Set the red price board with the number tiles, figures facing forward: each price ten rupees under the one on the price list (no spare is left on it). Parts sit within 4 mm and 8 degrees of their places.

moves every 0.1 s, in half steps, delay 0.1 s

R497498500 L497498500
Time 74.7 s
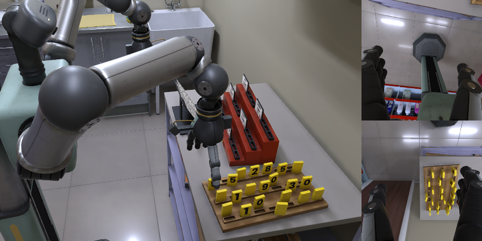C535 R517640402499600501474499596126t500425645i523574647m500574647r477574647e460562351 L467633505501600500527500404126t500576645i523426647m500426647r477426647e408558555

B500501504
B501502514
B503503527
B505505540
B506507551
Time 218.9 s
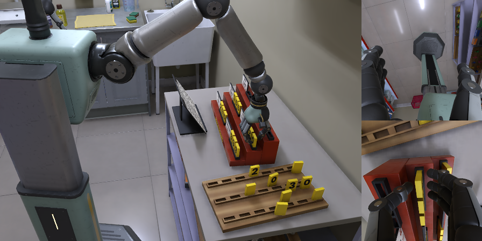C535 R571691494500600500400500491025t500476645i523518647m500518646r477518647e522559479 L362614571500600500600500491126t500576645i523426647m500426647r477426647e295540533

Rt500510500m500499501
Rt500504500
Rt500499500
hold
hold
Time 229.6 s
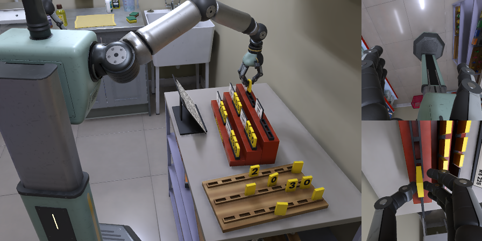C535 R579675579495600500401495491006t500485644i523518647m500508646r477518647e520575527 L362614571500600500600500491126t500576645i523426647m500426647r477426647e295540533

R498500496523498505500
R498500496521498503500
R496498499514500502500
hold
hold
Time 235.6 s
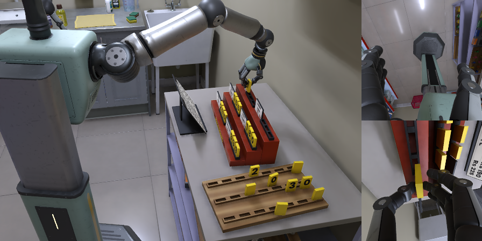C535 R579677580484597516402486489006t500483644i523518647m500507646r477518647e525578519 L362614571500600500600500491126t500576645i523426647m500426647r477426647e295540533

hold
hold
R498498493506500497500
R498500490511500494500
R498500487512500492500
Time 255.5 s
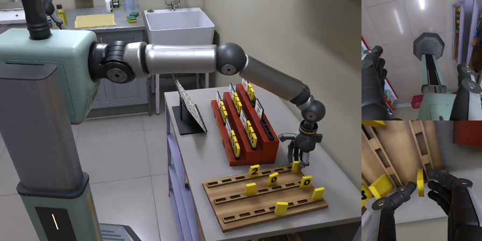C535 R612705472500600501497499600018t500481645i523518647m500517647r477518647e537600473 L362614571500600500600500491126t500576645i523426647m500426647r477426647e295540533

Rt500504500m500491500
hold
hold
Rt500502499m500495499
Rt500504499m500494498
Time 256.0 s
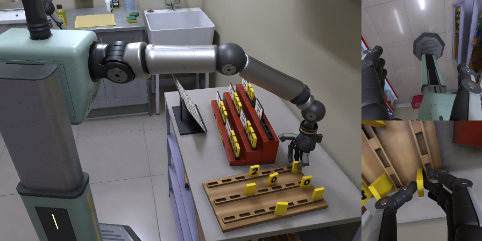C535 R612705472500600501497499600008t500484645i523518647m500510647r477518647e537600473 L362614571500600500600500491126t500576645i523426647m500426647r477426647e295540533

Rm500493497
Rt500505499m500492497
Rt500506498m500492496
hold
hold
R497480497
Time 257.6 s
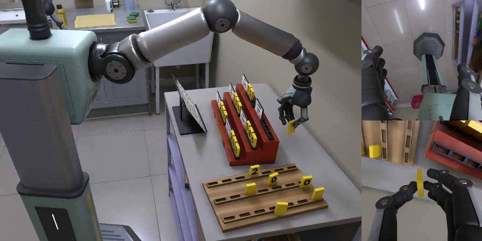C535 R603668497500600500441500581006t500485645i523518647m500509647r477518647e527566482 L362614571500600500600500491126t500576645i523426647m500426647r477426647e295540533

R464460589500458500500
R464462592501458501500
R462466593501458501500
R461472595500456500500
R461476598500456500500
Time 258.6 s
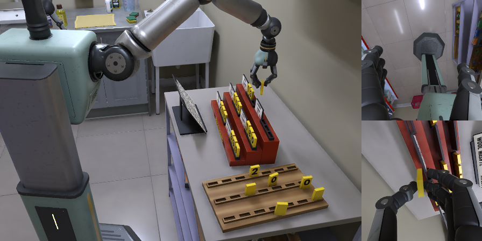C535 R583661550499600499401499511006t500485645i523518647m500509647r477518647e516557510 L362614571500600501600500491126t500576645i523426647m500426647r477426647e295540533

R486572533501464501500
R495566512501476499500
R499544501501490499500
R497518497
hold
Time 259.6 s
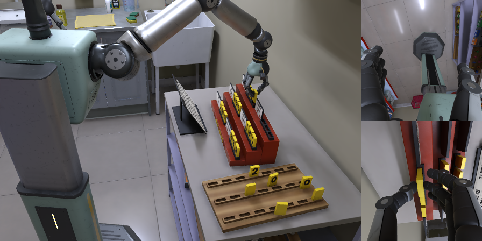C535 R581675555498600500400498491006t500485645i523518647m500509647r477518647e519565516 L362614571500600500600500491126t500576645i523426647m500426647r477426647e295540533

R497502500
R496502499
R497504497
R497506497
R499506499
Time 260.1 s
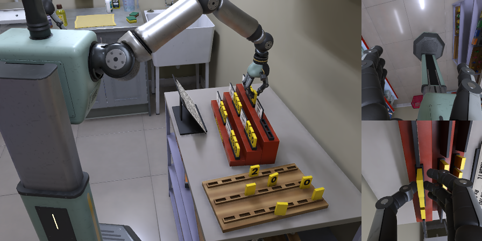C535 R581677555496600500400496491006t500485645i523518647m500509647r477518647e520566516 L362614571500600500600500491126t500576645i523426647m500426647r477426647e295540533

R499506499
R497506497
R497506497
R497508497
R497506497
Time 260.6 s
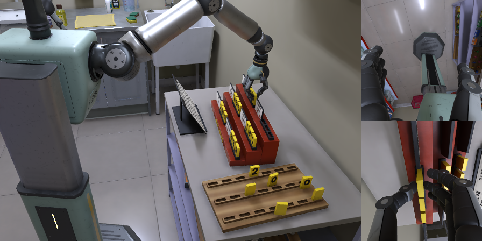C535 R581680555496600500400496491006t500485645i523518647m500509647r477518647e521567517 L362614571500600500600500491126t500576645i523426647m500426647r477426647e295540533

hold
hold
R499498499t500494500m500509500
Rt500489500m500508499
Rt500486500m500508499
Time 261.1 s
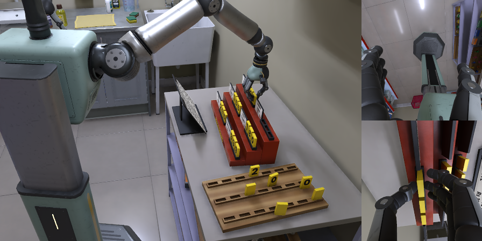C535 R581680555496600500400496491014t500482645i523518647m500514646r477518647e521568517 L362614571500600500600500491126t500576645i523426647m500426647r477426647e295540533

Rt500494500m500507500
Rt500502500m500503501
Rt500505500m500501501
Rt500505500
Rm500499500
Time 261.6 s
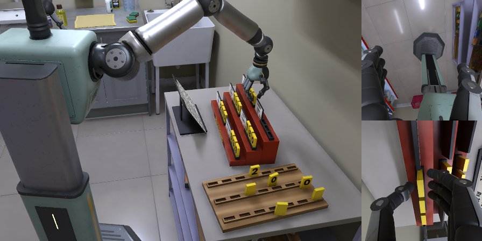C535 R581680555496600500400496491022t500479645i523518647m500519647r477518647e521568517 L362614571500600500600500491126t500576645i523426647m500426647r477426647e295540533

hold
hold
R497480497
R497460494500498500500
R495434487500486500500
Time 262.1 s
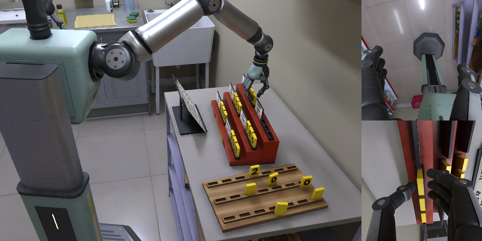C535 R581677555496600500401496490020t500480645i523518647m500518647r477518647e520566516 L362614571500600500600500491126t500576645i523426647m500426647r477426647e295540533

R494416478500472500500
R491412456499462499500
R489422435499456499500
R487446417500454500500
R485472404500454500500
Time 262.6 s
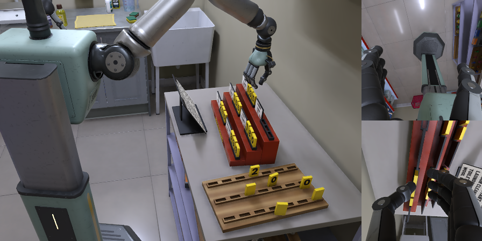C535 R579657541498600499410497456020t500480645i523518647m500518647r477518647e511550509 L362614571500600500600500491126t500576645i523426647m500426647r477426647e295540533

R485494399500454500500
R485508399500454500500e481478485
R485518399500454500500
R482526399499452499500
R482534404499454499500
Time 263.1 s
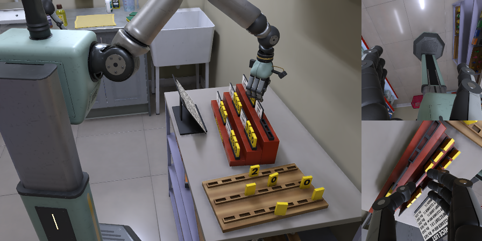C535 R576660514499600498439498421020t500480645i523518647m500518647r477518647e507544503 L362614571500600500600500491126t500576645i523426647m500426647r477426647e295540533

R487542406500454500500
R487550408500452500500
R485556410500452500500
R487558414500454500500
R487560420500454500500
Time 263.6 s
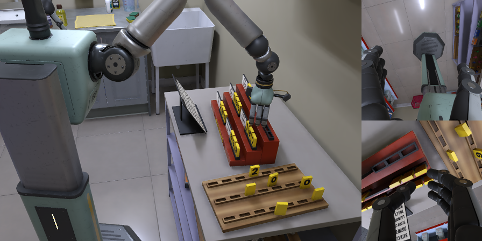C535 R572674489500600499478499402020t500480645i523518647m500518647r477518647e513549501 L362614571500600500600500491126t500576645i523426647m500426647r477426647e295540533

R486566418500452500500
R487566423501454499500
R489564430501456499500
R489560438500460500500
R491550454500474500500
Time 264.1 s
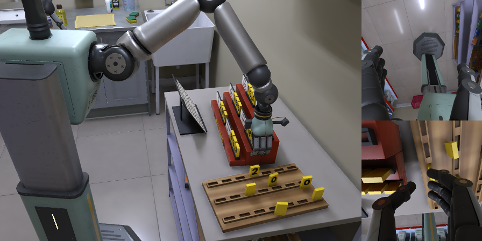C535 R569692470500600500521500402020t500480645i523518647m500518647r477518647e524563497 L362614571500600500600500491126t500576645i523426647m500426647r477426647e295540533

R495534473500490500500
R497516489
hold
hold
R497498500
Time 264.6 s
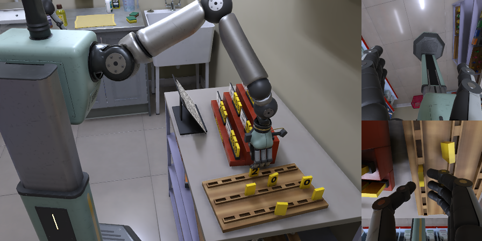C535 R569697466500600500525500403020t500480645i523518647m500518647r477518647e527567495 L362614571500600500600500491126t500576645i523426647m500426647r477426647e295540533

R497502500
R499516499501498499500
R499530499
R499536499
R499532499
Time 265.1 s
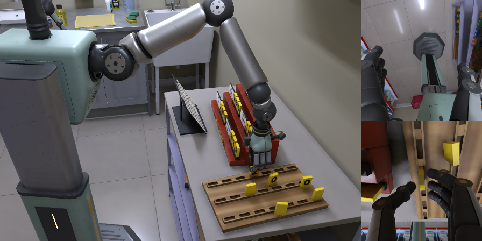C535 R569703466500600501526501403020t500480645i523518647m500518647r477518647e529570493 L362614571500600500600500491126t500576645i523426647m500426647r477426647e295540533

R497518497
hold
hold
Rt500505500m500491500
Rm500490500
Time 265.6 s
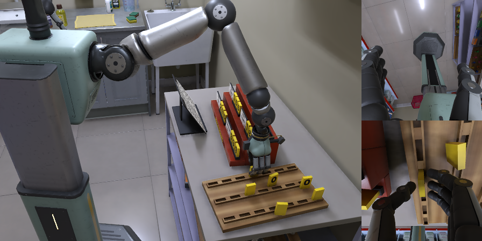C535 R569705466500600501526500403018t500481645i523518647m500517647r477518647e530572493 L362614571500600500600500491126t500576645i523426647m500426647r477426647e295540533

hold
hold
Rt500502500m500496500
Rt500503500m500495499
Rt500504499m500493498
Rm500492497
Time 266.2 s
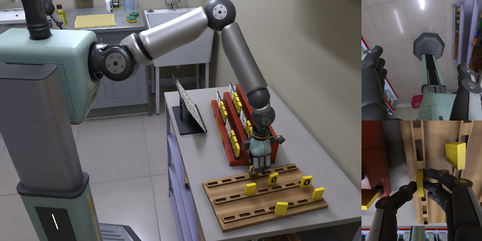C535 R569705466500600501526500403007t500485646i523518647m500509647r477518647e530572493 L362614571500600500600500491126t500576645i523426647m500426647r477426647e295540533

Rt500505498m500492496
Rm500491496
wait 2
R499482499e495492512
R499462501500502500500
R503436506500518500500
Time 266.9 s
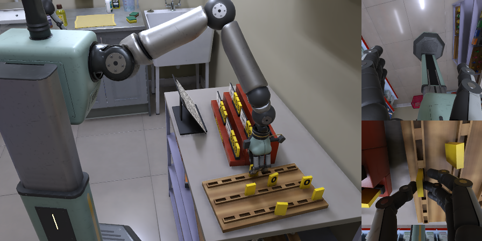C535 R569702467500600500525500403006t500485645i523518647m500508647r477518647e528570495 L362614571500600500600500491126t500576645i523426647m500426647r477426647e295540533

R508418512500536500500
R513406521500550500500
R520406532500558500500
R527412539500558500500
R533418547500558500500
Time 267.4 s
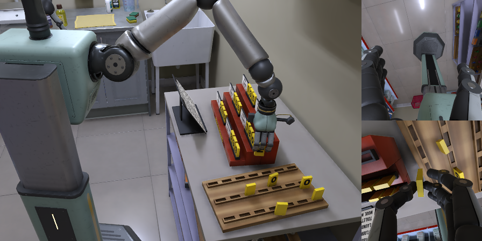C535 R574678474501600500479500402006t500485645i523518647m500508647r477518647e518554495 L362614571500600500600500491126t500576645i523426647m500426647r477426647e295540533

R536424552501560501500
R537428557501560501500
R538434565500560500500
R535442574500560500500
R520462581500560500500
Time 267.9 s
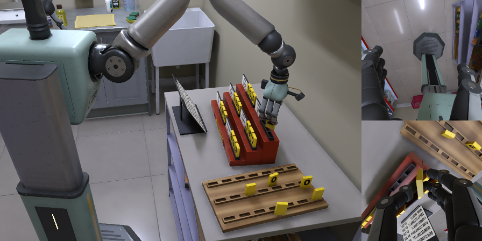C535 R585660491499600499430499429006t500485645i523518647m500508647r477518647e512548493 L362614571500600500600500491126t500576645i523426647m500426647r477426647e295540533

R506484593501560499500
R496512592500558500500
R493536584500558500500
R494558562500556500500
R494568538503550500500
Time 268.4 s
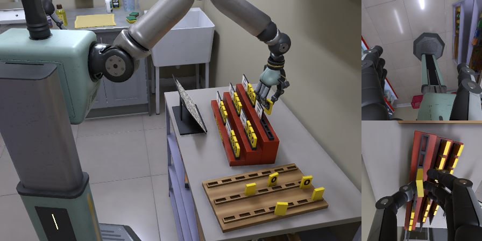C535 R585666515499600499403499477006t500485645i523518647m500508647r477518647e516552497 L362614572500600500600500491126t500576645i523426647m500426647r477426647e295540533

R495558517503532500500e526532508
R496538504501512499500e516522509
R496516499
R496502499500500500500
R497496497
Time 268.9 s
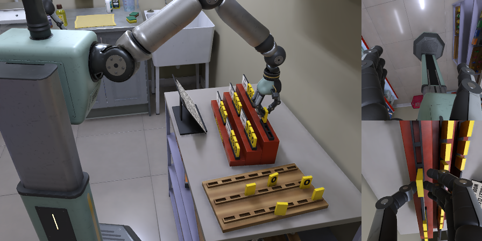C535 R585675517499600500400499491006t500485645i523518647m500508647r477518647e520557497 L362614571500600500600500491126t500576645i523426647m500426647r477426647e295540533

hold
hold
hold
R499498499
R499498499
hold
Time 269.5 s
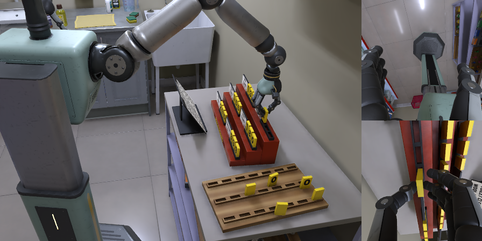C535 R585675517499600500400499491006t500485645i523518647m500508647r477518647e520557497 L362614571500600500600500491126t500576645i523426647m500426647r477426647e295540533

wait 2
R499500499500498497500
R497504500
R496504499500498497500
R497506497
R497506497
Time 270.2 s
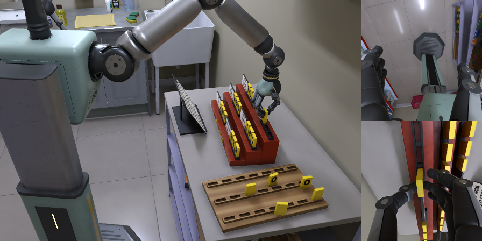C535 R585677517501600500401501490006t500485645i523518647m500508647r477518647e520557498 L362614571500600500600500491126t500576645i523426647m500426647r477426647e295540533

R497508497
R499510499
R499508499
R497508497
R496506499
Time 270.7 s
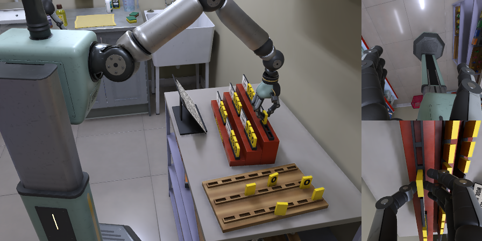C535 R585680517501600500401501490006t500485645i523518647m500508647r477518647e521559498 L362614571500600500600500491126t500576645i523426647m500426647r477426647e295540533

hold
R497498497
hold
R499498499
hold
